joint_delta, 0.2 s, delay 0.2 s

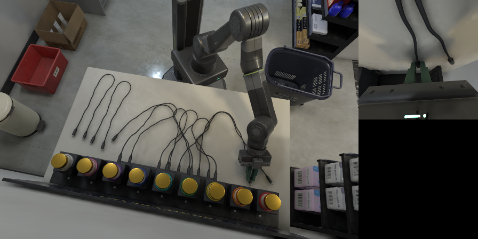R joints 8 39 77 -36 25 49, 739 -201 18, 62 -34 -71, 47 88 0, 10. Torso joints 255. Base. Camera 662 -495 882, -30 17 -94, 47 88 1

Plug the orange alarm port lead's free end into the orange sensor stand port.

R494442492524574489490 B500500500
